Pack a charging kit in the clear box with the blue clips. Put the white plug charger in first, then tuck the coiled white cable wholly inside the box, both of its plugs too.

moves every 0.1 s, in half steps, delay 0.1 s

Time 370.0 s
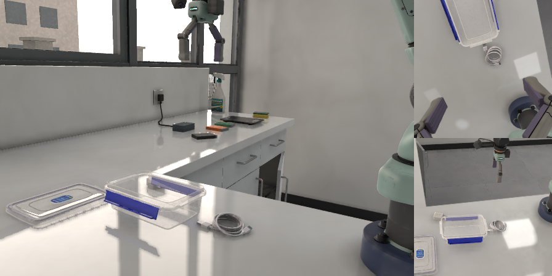C512 R497500416500600500561500579092e561444393

hold
R498506506
R491518516502502501495
R482536534503506502500
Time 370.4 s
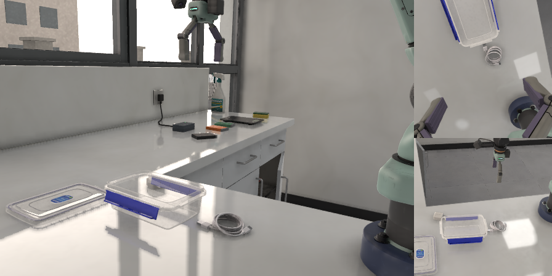C512 R497500416500600500561500579092e561444393

R472554551506510505494
R463572570508512506500
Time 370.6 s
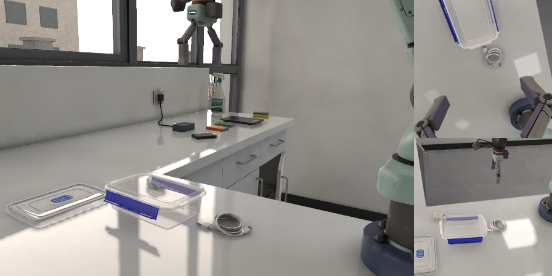C512 R496502418500600501562500579087e560445394

R458586583511514508495
R453596593511514508500
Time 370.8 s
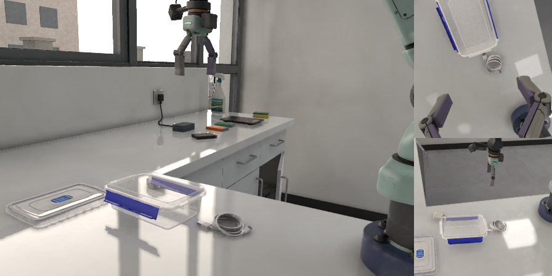C512 R494507422498600502564499577082e557447395

R451602596513516510495
R449602599512516511500
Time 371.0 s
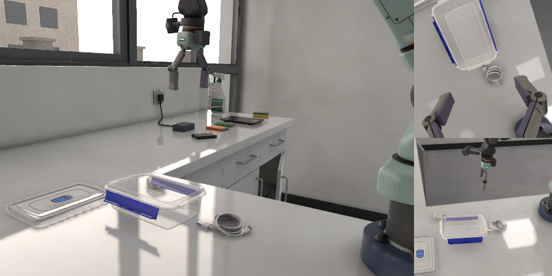C512 R490514429496600505567498574077e552450398

R449604599512516511495
R450602600512516511500
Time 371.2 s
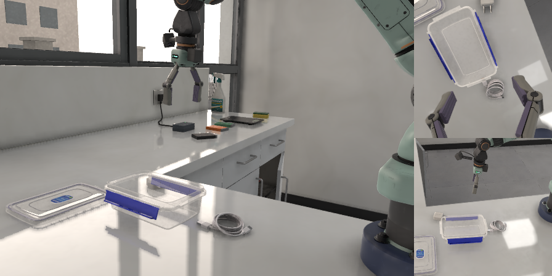C512 R487522437494599509570498572072e547454401

R450604597512516511495
R450602597512516511500
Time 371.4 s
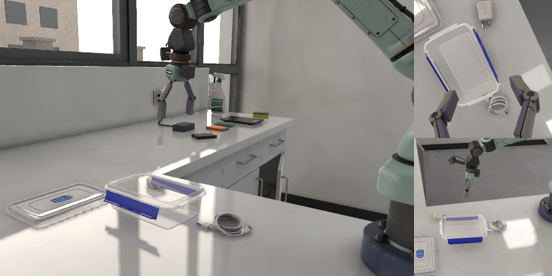C512 R483530444492599512573498568068e543460406

R449604599510516510496
R450604597509516512500
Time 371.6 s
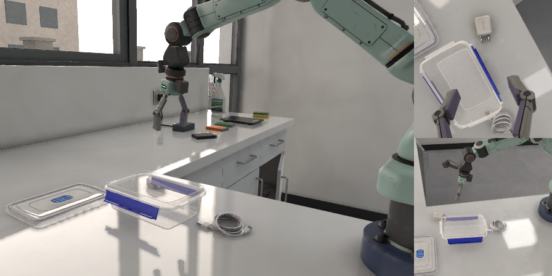C512 R479538452490598515576498565063e538467410

R452606594509516512500
R459608579509514512500
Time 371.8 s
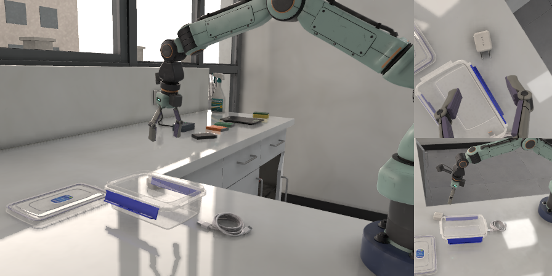C512 R475546459488598518579498562059e534476414

R469608559507510508500
R480596537
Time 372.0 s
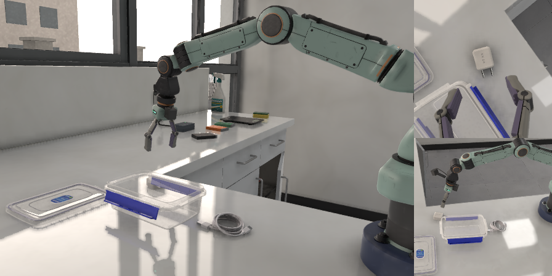C512 R471554466486597520581499559059e532486419

R490578520
R496552509502502501500
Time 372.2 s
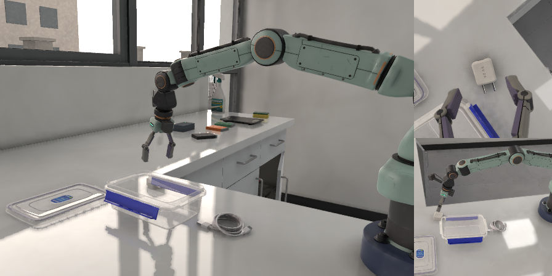C512 R469562470485596522582500557059e530495421

hold
hold
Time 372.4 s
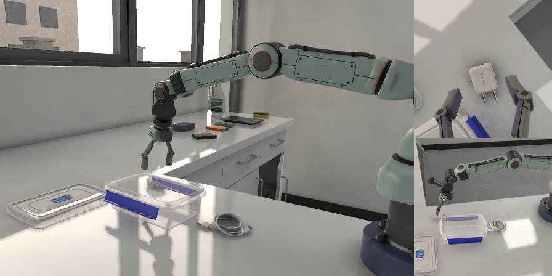C512 R469567471485596522582500557059e530499422

hold
hold
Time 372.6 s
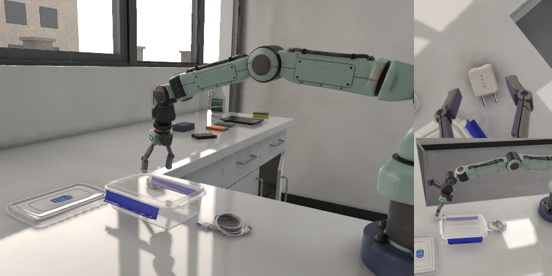C512 R469568471485596523583500556059e529500422

R498506499502496501500
R497514500503492502500
R497532498505490504500
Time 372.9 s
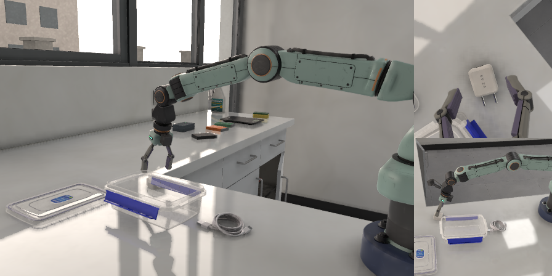C512 R469569471485596523583500556059e529500422

R497546498505490504500
R498550499
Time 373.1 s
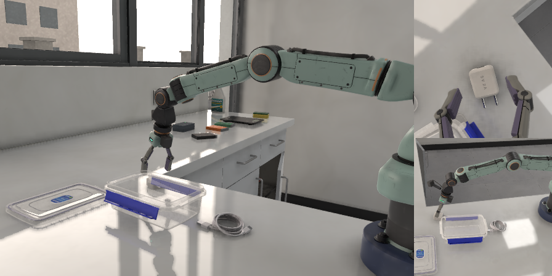C512 R469570471483596524581500558059e529500422

R498544503
R498528503
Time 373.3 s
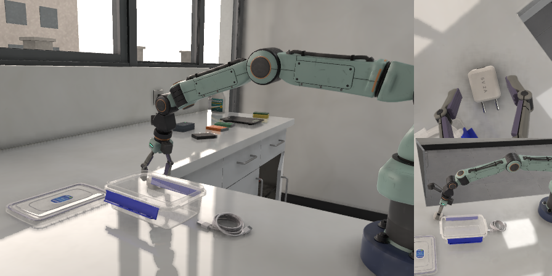C512 R468574471482595524580500560059e529502422

hold
hold
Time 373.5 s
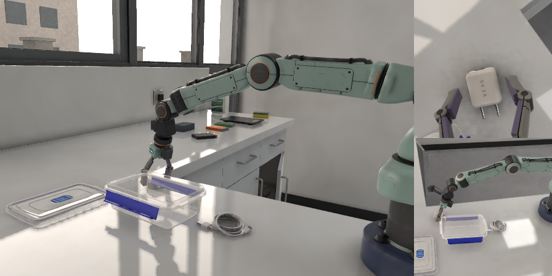C512 R468577471482595524579500561059e529505422

R500502500502500501460
R500500500502500501460
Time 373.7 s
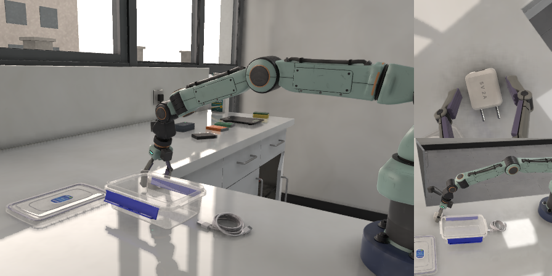C512 R468578471482595524579500561059e529505422

R500500500500500500460
hold
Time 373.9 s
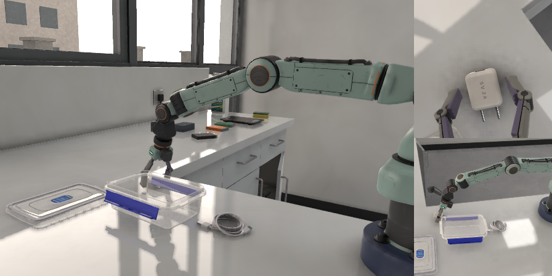C512 R468578471481595525579500561059e529505422

R500500500500500500460
R500500500500500500463
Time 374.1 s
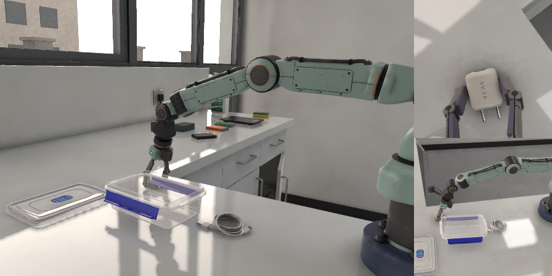C512 R468578471482595525579500561037e529505422

hold
hold
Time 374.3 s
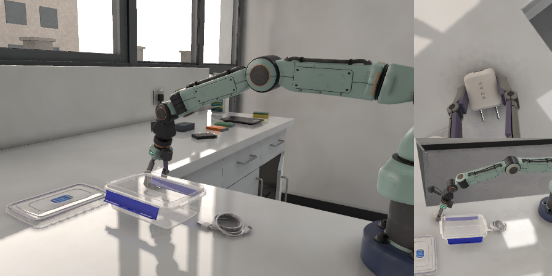C512 R468578471481595525579500561036e529505422

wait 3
R500488500
R500472500
